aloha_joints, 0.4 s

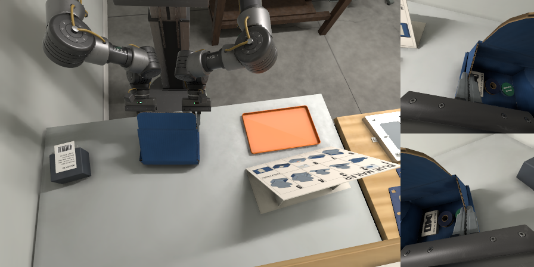R joints 87 -5 -131 107 -82 -61 41, 545 -83 128, 79 -1 -62, -3 -100 -1, 2. L joints 83 8 -124 112 -81 -69 28, 547 127 128, 79 0 -61, 1 -100 1, 2. Torso joints 823. Base. Camera 862 101 910, -35 5 -94, 2 100 4
[1.457, 0.141, -2.172, 1.948, -1.419, -1.198, 0.497, 0.02, 1.527, -0.079, -2.293, 1.875, -1.430, -1.056, 0.710, 0.02, 0.823, 0.000, 0.000, 0.000]

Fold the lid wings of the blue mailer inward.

[1.458, 0.140, -2.171, 1.947, -1.418, -1.195, 0.493, 0.00, 1.547, -0.066, -2.291, 1.914, -1.407, -1.050, 0.698, 0.12, 0.823, 0.000, 0.000, 0.000]
